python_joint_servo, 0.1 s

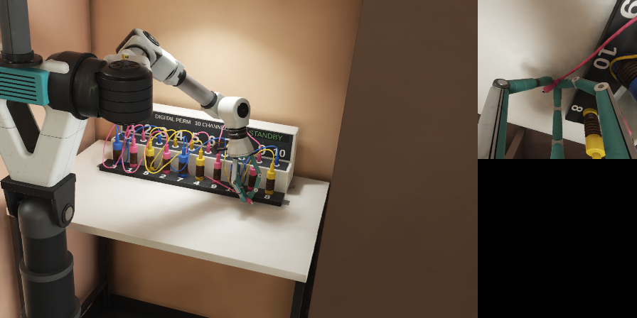R joints 91 -24 130 72 -124 -49 -15, 555 -366 36, -10 -23 -97, 96 -29 -3, 5, tips 0 -16 198, 3 3 196, -5 3 198. Torso joints 495. Base. Camera -886 -646 864, 88 19 -43, 25 -97 8
arm.servo_j([1.594, -0.416, 2.276, 1.264, -2.165, -0.858, -0.258])
arm.gripper.move(0.005)
arm.move_thumb(0.000, -0.016, 0.198)
arm.move_index(0.003, 0.003, 0.196)
arm.move_middle(-0.005, 0.003, 0.198)
torso.move(0.495)
base.move(0.000, 0.000, 0.000)

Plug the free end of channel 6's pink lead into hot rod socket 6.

arm.servo_j([1.622, -0.422, 2.290, 1.311, -2.129, -0.825, -0.290])
arm.gripper.move(0.016)
arm.move_thumb(0.000, 0.002, 0.191)
arm.move_index(-0.016, -0.010, 0.186)
arm.move_middle(0.019, -0.012, 0.186)
